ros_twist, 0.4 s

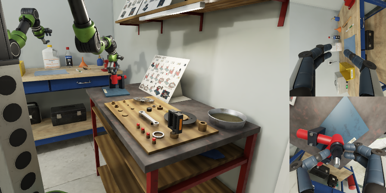R 667 -93 992, 0 0 -100, -100 2 0, 29, tips 0 -26 130, 12 21 130, -12 21 130. L 611 413 1241, 90 33 -30, -29 -10 -95, 30, tips 0 24 145, 12 -23 146, -12 -23 146. Base. Camera -504 -705 1223, 91 29 -30, 31 -95 1

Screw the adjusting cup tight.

right_twist: {linear: {x: -0.001, y: 0.000, z: -0.003}, angular: {x: 0.00, y: -0.01, z: -0.80}}
right_gripper: {position: 0.011}
right_thumb: {thumb_x: 0.000, thumb_y: 0.017, thumb_z: -0.007}
right_index: {index_x: 0.000, index_y: -0.005, index_z: -0.006}
right_middle: {middle_x: 0.000, middle_y: -0.005, middle_z: -0.004}
left_twist: {linear: {x: 0.000, y: 0.000, z: 0.000}, angular: {x: 0.00, y: 0.00, z: 0.00}}
left_gripper: {position: 0.030}
left_thumb: {thumb_x: 0.000, thumb_y: 0.000, thumb_z: 0.000}
left_index: {index_x: 0.000, index_y: 0.000, index_z: 0.000}
left_middle: {middle_x: 0.000, middle_y: 0.000, middle_z: 0.000}
cmd_vel: {linear: {x: 0.000, y: 0.000}, angular: {z: 0.000}}
